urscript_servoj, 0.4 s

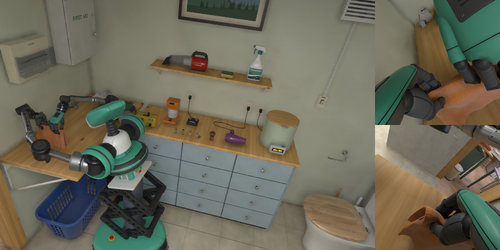R joints 119 34 -81 91 120 -73 -28, 507 5 1010, -1 1 -100, 3 100 1, 5, tips 17 40 122, 20 61 126, 4 59 126, -12 55 122, -28 55 109. L joints 115 19 -77 56 113 -80 -40, 637 15 1009, 1 0 -100, -18 98 -1, 5, tips 17 -41 122, 22 -61 125, 4 -61 126, -12 -56 122, -28 -57 109. Torso joints 139. Base. Camera -640 1120 2011, 21 -83 -52, -95 -30 10
servoj([2.0756, 0.5868, -1.4099, 1.5894, 2.0859, -1.2767, -0.4906]) # right
rq_move(242) # right
set_thumb([0.017, 0.040, 0.122]) # right
set_index([0.020, 0.061, 0.126]) # right
set_middle([0.004, 0.059, 0.126]) # right
set_ring([-0.012, 0.055, 0.122]) # right
set_little([-0.028, 0.055, 0.109]) # right
servoj([2.0147, 0.3272, -1.3375, 0.9701, 1.9645, -1.3968, -0.7053]) # left
rq_move(242) # left
set_thumb([0.017, -0.041, 0.122]) # left
set_index([0.022, -0.061, 0.125]) # left
set_middle([0.004, -0.061, 0.126]) # left
set_ring([-0.012, -0.056, 0.122]) # left
set_little([-0.028, -0.057, 0.109]) # left
set_torso([0.139])
set_base([0.000, 0.000, 0.0000])

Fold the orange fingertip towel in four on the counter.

servoj([2.0747, 0.5872, -1.4105, 1.5912, 2.0850, -1.2758, -0.4890]) # right
rq_move(255) # right
set_thumb([0.018, 0.062, 0.113]) # right
set_index([0.020, 0.044, 0.119]) # right
set_middle([0.004, 0.051, 0.122]) # right
set_ring([-0.013, 0.054, 0.122]) # right
servoj([2.0133, 0.3257, -1.3372, 0.9671, 1.9648, -1.3969, -0.7071]) # left
rq_move(255) # left
set_thumb([0.018, -0.062, 0.112]) # left
set_index([0.021, -0.045, 0.119]) # left
set_middle([0.004, -0.054, 0.122]) # left
set_ring([-0.012, -0.055, 0.122]) # left
